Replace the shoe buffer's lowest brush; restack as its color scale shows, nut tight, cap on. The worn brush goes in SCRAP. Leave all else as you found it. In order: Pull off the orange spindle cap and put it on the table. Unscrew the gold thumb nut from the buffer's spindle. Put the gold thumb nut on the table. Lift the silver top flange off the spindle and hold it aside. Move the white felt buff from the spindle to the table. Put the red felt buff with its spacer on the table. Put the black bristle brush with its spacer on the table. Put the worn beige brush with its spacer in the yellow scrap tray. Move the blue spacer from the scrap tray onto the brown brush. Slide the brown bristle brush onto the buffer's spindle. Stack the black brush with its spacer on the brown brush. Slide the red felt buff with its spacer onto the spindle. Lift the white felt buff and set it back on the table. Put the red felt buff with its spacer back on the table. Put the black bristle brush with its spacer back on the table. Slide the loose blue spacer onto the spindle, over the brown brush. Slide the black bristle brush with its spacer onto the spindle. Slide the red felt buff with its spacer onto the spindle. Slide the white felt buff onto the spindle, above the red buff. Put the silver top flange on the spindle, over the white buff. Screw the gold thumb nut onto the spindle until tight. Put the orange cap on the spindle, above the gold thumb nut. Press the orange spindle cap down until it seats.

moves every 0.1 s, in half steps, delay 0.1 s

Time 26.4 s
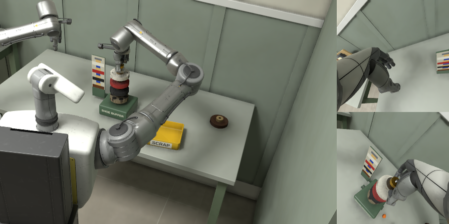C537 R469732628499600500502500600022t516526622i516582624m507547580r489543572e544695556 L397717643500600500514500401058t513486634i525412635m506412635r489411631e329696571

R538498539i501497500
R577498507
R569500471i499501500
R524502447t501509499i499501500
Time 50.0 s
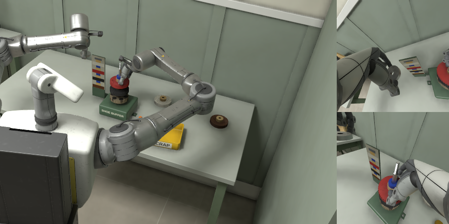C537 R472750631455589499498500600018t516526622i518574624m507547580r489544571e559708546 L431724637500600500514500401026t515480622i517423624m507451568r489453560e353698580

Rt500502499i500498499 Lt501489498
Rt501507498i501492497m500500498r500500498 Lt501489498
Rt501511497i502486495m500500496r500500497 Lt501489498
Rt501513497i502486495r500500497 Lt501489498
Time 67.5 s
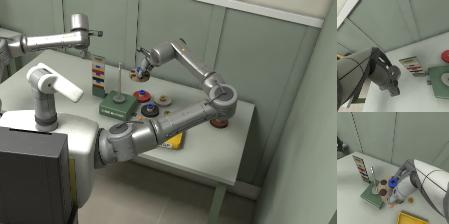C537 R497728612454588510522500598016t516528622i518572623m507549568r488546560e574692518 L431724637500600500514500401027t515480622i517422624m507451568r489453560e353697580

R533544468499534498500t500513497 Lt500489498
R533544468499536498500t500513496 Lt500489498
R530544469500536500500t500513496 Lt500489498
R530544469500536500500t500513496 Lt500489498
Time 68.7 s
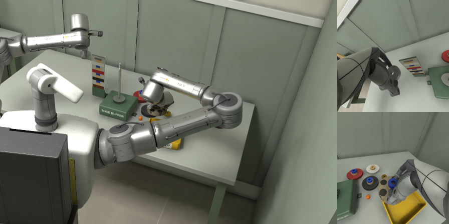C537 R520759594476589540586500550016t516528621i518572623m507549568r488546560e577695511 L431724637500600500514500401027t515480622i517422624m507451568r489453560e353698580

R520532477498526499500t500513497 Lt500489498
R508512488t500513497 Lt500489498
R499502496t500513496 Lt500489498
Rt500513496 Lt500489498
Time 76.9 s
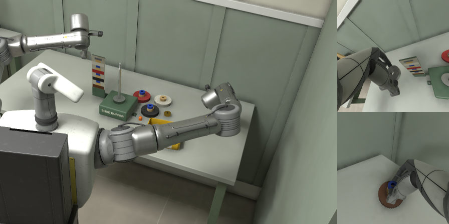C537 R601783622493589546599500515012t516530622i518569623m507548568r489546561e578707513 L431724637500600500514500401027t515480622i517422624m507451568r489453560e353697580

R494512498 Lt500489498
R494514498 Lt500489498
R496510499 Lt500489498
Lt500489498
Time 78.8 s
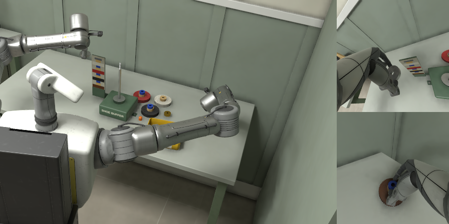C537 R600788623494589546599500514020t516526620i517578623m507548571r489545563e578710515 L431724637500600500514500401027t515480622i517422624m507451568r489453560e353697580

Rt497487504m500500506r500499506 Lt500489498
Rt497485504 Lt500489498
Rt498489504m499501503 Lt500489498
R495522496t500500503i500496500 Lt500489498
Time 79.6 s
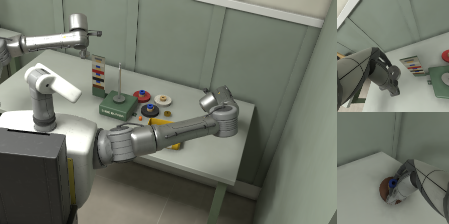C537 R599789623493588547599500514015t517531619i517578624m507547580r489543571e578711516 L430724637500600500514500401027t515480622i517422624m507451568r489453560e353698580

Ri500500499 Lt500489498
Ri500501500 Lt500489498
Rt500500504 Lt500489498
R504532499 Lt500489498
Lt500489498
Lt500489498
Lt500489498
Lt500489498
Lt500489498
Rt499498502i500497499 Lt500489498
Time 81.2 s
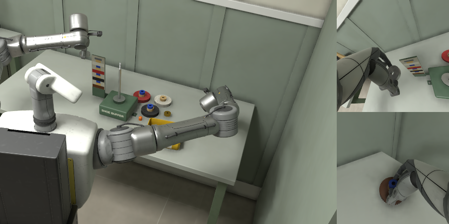C537 R600788623493588546599501514018t516529619i517580623m507547580r489543571e578711516 L430724637500600500514500401027t515480622i517422624m507451568r489453560e354698580

R499530498498508499500t497486504 Lt500489498
R499528498499522498500t497485505 Lt500489498
R497528497499532498500t497484505 Lt500489498
R496524501499534498500 Lt500489498
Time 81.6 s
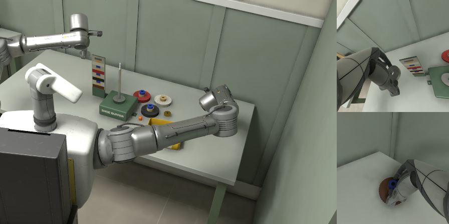C537 R600789622496589546600501506024t516524620i516581623m507547580r489543571e577711517 L430724637500600500514500401027t515480622i517422624m507451568r489453560e354698580

R494508500499536498500t500498502 Lt500489498
R494508500499536496500t500500502 Lt500489498
R494508500499526496500t500501502i500500501 Lt499489498
Rt500501502 Lt499489498
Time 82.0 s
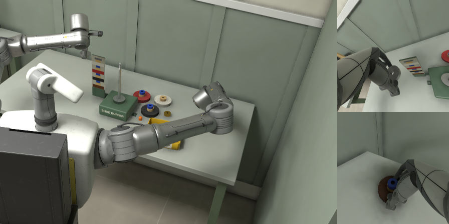C537 R600791622508589545598501481031t514517622i517581623m507547580r489543571e574713524 L431724637500600500514500401027t515480622i517422624m507451568r489453560e353697580

Lt499489498
Rt500501502 Lt499489498
Lt499489498
Rt500501501i500498500 Lt499489498
R499510502t501505500i501494499 Lt499489498
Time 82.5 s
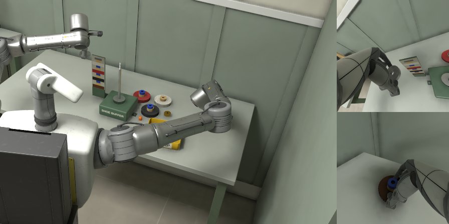C537 R600791622511589545597500476029t514519622i517581624m507547580r489543571e574714525 L431724637500600500514500401027t515480622i517422624m507451568r489453560e353697580

R501510502i501494500 Lt499489498
Ri501495500 Lt499489498
Rt500504500i500495500 Lt499489498
Rt501504501i499500500 Lt499489498
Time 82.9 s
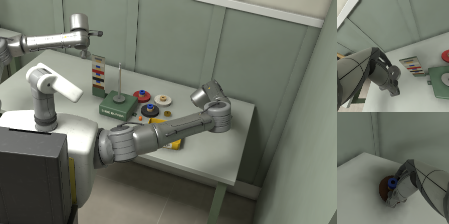C537 R600791623511589545597500476023t515522622i518575624m507547580r489543571e573714526 L431724637500600500514500401027t515480622i517422624m507451568r489453560e353697580

Ri500501500 Lt499489498
Rt501504501 Lt499489498
Rt501504501 Lt499489498
Rt501504501 Lt499489498
Rt501504501 Lt499489498
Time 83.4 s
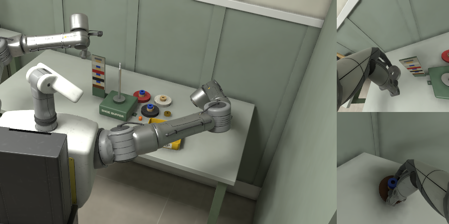C537 R600791623511589545597500476019t516525622i518575623m507547580r489543571e573714526 L431724637500600500514500401027t515480622i517422624m507451568r489453560e353697580

Rt501504501 Lt499489498
Rt501504500 Lt499489498
Rt500502500i500498500 Lt499489498
Rt500506499i501492498m500500497r500501498 Lt499489498
Rt500507499i501491498r500500498 Lt499489498
Rt500503500i500498500m500500499r500500499 Lt499489498
R498504499t500500501i500502500m500500502r500499501 Lt499489498
Rt500499500i500503500r500500502 Lt499489498
Rt500498500i500503500 Lt499489498
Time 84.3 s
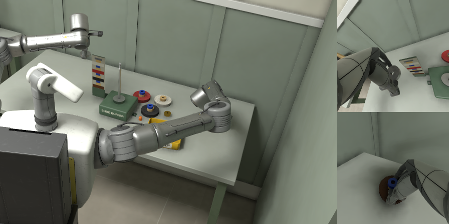C537 R600791623511589544597500476016t516528621i518574623m507547579r489543570e573714526 L431724637500600500514500401027t515480622i517422624m507451568r489453560e353697580

Ri500503500 Lt499489498
R499502498500502500500t499496501i499505501 Lt499489498
R499502498500514500500t499492501i499508501 Lt499489498
R496500499500526500500t498491502i498508501 Lt499489498
R494502498500534500500t498491502i498508501 Lt499489498
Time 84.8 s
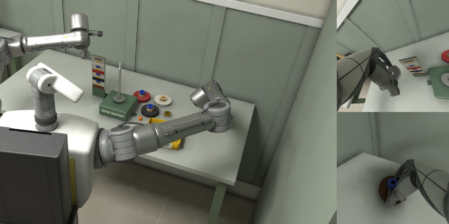C537 R601791623513589544596500472021t516525621i518578622m507547580r489543571e573715527 L431724637500600500514500401027t515480622i517422624m507451568r489453560e353697580

R494502500500534500500t498493502i498505501 Lt499489498
R496502501500534500500t499493502 Lt499489498
R496504501500534500500 Lt499489498
R496504501499522498500 Lt499489498
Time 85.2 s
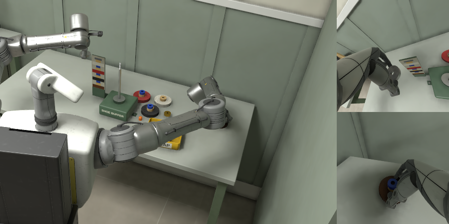C537 R601791623523589540586500449031t515519622i516585623m507547580r489543571e568717534 L431724637500600500514500401027t515480622i517422624m507451568r489453560e353697580

Rt500500501i500497500 Lt499489498i502512496
Rt500506500i501491499m500500499r500500499 Lt499489498
R498504499500502500500t501512498i502486497m500500496r500500497 Lt499489498
Rt501515498i502486496 Lt499489498
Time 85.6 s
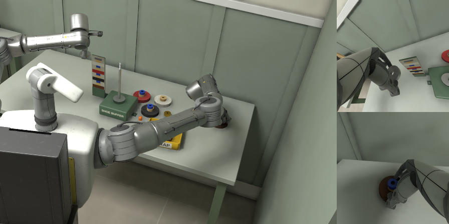C537 R600791623527589537581500441029t515519622i516582623m507547580r489543571e566718538 L431724637500600500514500401027t515480622i517423624m507451568r489453560e353697580

Rt499498501i499504501m500500502r500500501 Lt499489498
Rt499492502i499508502r500500503 Lt499489498
Rt498490502i498508502 Lt499489498
Rt499497501i499503501 Lt499489498
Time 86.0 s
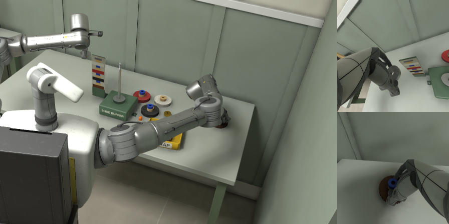C537 R601791623528589537580500440021t516525621i517579623m507547579r489543570e566718538 L431724637500600500514500401027t515480622i517423624m507451568r489453560e353697580

R498502499t500504501i500496501 Lt499489498
R499502502 Lt500489498
Rt501505500i501495500 Lt500489498
Rt501505500i501494500 Lt500489498
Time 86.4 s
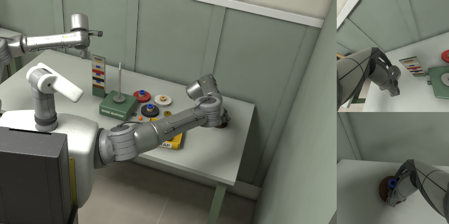C537 R601791623528589537580500440022t515525622i517579624m507547580r489543571e565718538 L431724637500600500514500401027t515480622i517423624m507451568r489453560e353697580

Lt500489498
Rt500499500i500495500 Lt500489498i502511497
Rt500502500i500497499 Lt500489498
R498502499t500508498i501492497m500500497r500500497 Lt500489498
Rt501514497i502488495 Lt499489498
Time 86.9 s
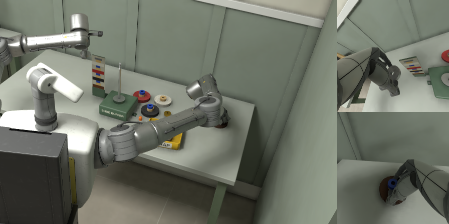C537 R601791623528589537580500440018t516526622i517574624m507547580r489543571e565718538 L431724637500600500514500401027t515480622i517423624m507451568r489453560e353697580

Rt501514497i502488495m500500496r500500497 Lt499489498
Rt501513497i502487496m500500497r500500497 Lt499489498
Rt501513497m500500497r500500497 Lt499489498
Rt501513497m500500497r500500497 Lt499489498
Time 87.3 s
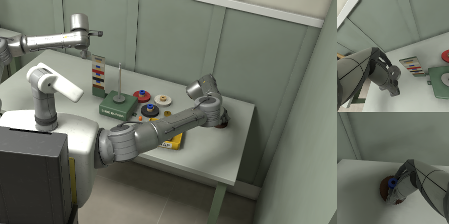C537 R601791623528589537580500440015t516529621i518573623m507547576r489543568e565718539 L431724637500600500514500401027t515480622i518423624m507451568r489453560e353697580

Rt501513497m500500497r500500497 Lt499489498
Rt501513497m500500497r500501497 Lt499489498
Rt501513497m500500497r500501497 Lt500489498
R497496497t501513497m500500497r500501497 Lt500489498
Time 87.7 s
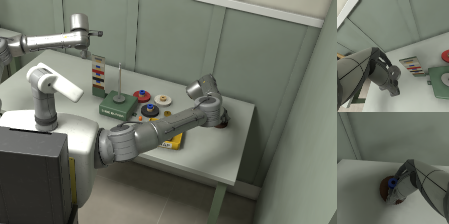C537 R601791623528589537580500440015t516529621i518572623m507547572r489544564e565718539 L431724637500600500514500401027t515480622i518423624m507451568r489453560e353697580

R494482498500498500500t501513497m500500497r500501498 Lt500489498
R494460498500496500500t500513497i502487495m500501498 Lt500489498
R480444498500488500500t500513497m500501498r500502499 Lt500489498
R461442499500478500500t500513497 Lt500489498
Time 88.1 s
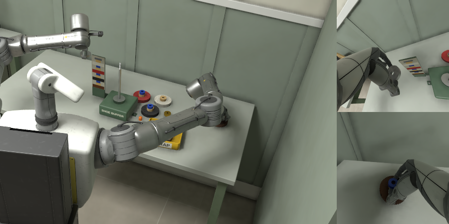C537 R600788623527589537581499441015t516529622i518573623m507548569r489545561e566716538 L431724638500600500514500401027t515480622i518423624m507451568r489453560e353697580

R448448499500470500500t500513497 Lt500489498
R441456501500464500500t500513496 Lt500489498
R441462501500464500500t500513496 Lt500489498
R441460501500464500500t500513496 Lt500489498
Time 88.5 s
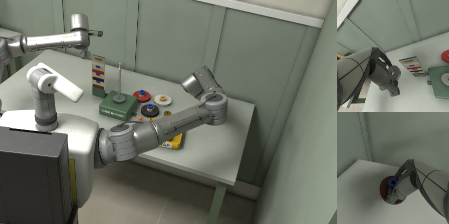C537 R590777624519589542592499460015t516529622i518573623m507548568r489547560e570709531 L431724637500600500514500401027t515480622i518423624m507451568r489453560e353697580

R439460501500464500500t500513497 Lt500489498
R439460501499462502500t500513497 Lt500489498
R439460501499462502500t500513497 Lt500489498
R441460501500464500500t500513496 Lt500489498
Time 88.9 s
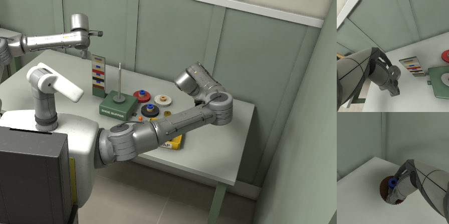C537 R576769625507589545599499487015t516529622i518573623m507548568r489547560e573703525 L431724637500600500514500401027t515480622i518423624m507451568r489453560e353697580

R441460501500464500500t500513496 Lt500489498
R441460501499464502500t500513496e502478486 Lt500489498
R441460501499464502500t500513497 Lt500489498
R441460501502462501500t500513497 Lt500489498
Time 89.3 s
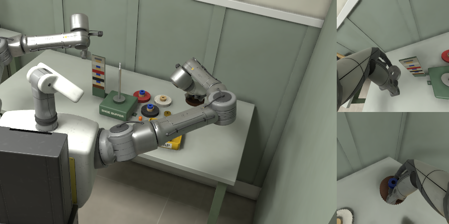C537 R563761625494589545599499514015t516529622i518573623m507548568r489547560e574699520 L431724637500600500514500401027t515480622i518423624m507451568r489453560e353698580

R441460501501462502500t500513497 Lt500489498
R441460503499464502500t500513496 Lt500489498
R441460503500464500500t500513496 Lt500489498
R441460503500462500500t500513496 Lt500489498
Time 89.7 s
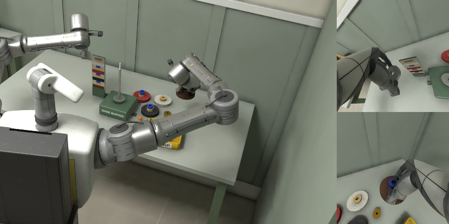C537 R550752626481589542591500541015t516529622i518573623m507548568r489547560e575696517 L431724637500600500514500401027t515480622i518423624m507451568r489453560e353698580

R441460503499464502500t500513497 Lt501489498
R441460503499464502500t500513497 Lt501489498
R441460503502462501500t500513497 Lt501489498
R441460503502464501500t500513496 Lt501489498
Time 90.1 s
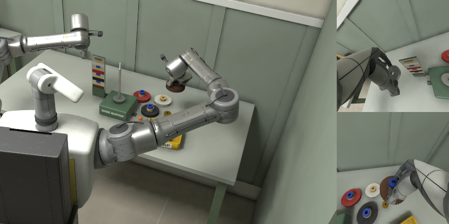C537 R536744627471589534576500565015t516529622i518573623m507548568r489547560e575694517 L431724637500600500514500401026t515480622i518423624m507451568r489453560e353698580

R441460503499464502500t500513496
R440460505499462502500t500513496
R438460504500462500500t500513497
R440460505502464501500t500512497
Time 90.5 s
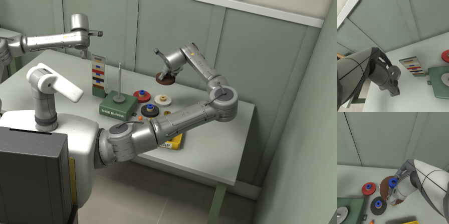C537 R523736628462589525555500584015t516529622i518573623m507548568r489547560e574694519 L431724637500600500514500401026t515480622i518423624m507451568r489453560e353698580

R439460502501464502500t500512497
R439460502499464502500t500513496e484502533
R436462504500464500500t500513496e480502538
R434460505500464500500t500513496e477506543
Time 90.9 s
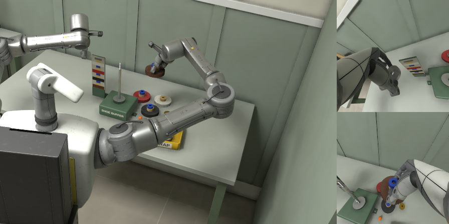C537 R510728629456589513530500595015t516529622i518573623m507548568r489547560e571694524 L431724637500600500514500401026t515480622i518423624m507451568r489453560e353697580

R423464506500466500500t500512497e469508553
R408468506501468502500t500512497e464506558
R396478504501476502500t500512497
R394492504500488500500t500513496
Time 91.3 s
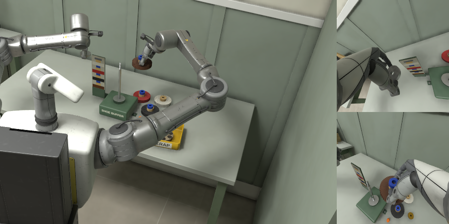C537 R493720630454589502504500600015t516529622i518573623m507548568r489547560e565694535 L431724637500600500514500401026t515480622i518423624m507451568r489453560e353697580

R410498502t500513496
R431500500t500513496
R461500497t500512497
R487500496t500512497
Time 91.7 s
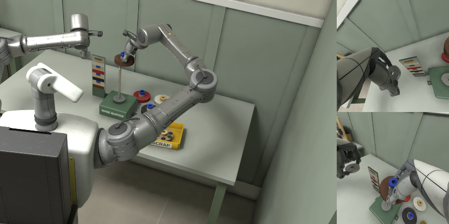C537 R474720631454589499498500600015t516529622i518573623m507548568r489547560e557693545 L431724638500600500514500401026t515480622i518423624m507451568r489453560e353697580

Rt500512497
R499496498t500513497
Rt499513496
R497498497t499513496
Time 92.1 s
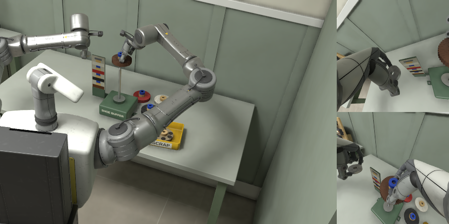C537 R472720631454589499499500600015t516529622i518573623m507548568r489547560e556693545 L431724637500600500514500401026t515480622i518423624m507451568r489453560e353697580

R495502494t499513496
R495510494t499512497
R497520495t499512497
R499536498t499512497
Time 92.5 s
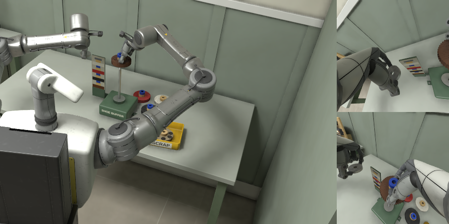C537 R472721631454589500499500600015t516529621i518572623m507548568r489547560e556693545 L431724637500600500514500401026t515480622i518423624m507451568r489453560e353697580

R499558498t499512497
R496586499t501513498i502488497
R499596502t501511498
R507598498t501512497
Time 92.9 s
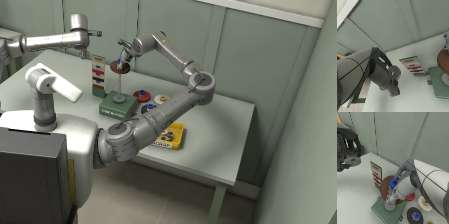C537 R470733631454589499498500600013t516530621i518571622m507548567r489547560e557697546 L430725638500600500515500401026t515480622i518423624m507451568r489453560e353698580

R509598498500500500500t501512497e506538502
R509598498t501512497
R509598498t501512497
R511594499t501512497
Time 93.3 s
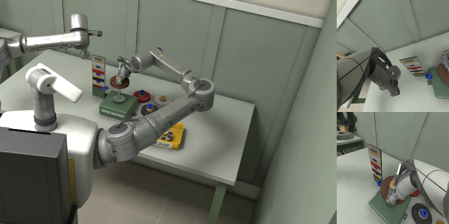C537 R470753631454589499498500600013t516530622i519571623m507548567r489547560e558705546 L430724637500600500514500401026t515480622i518423624m507451568r489453560e353698580

R511586499t501512497
R511568499t501512497
R511548499t501512497
R511526499t501512497
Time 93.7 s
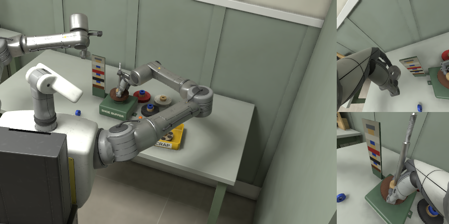C537 R470769631454589499498500600013t516530622i519571623m507548567r489547560e558713547 L430724637500600500514500401026t515480622i518423624m507451568r489453560e353698580

Rt501512497
Rt501512497
Rt501511497
Rt501511497
